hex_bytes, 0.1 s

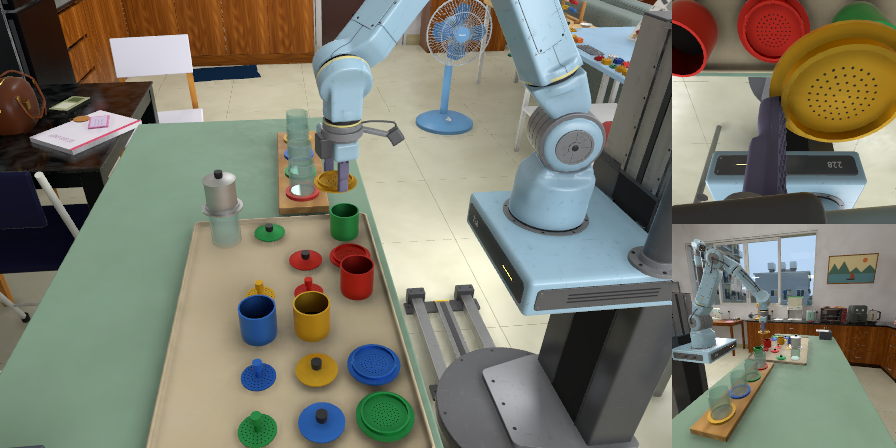R 9 441 825, 0 100 0, -33 -1 94, 63. Base. Camera 1428, 0 54 84, 100 0 0

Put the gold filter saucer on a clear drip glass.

7E293380A8088008253EB800800800
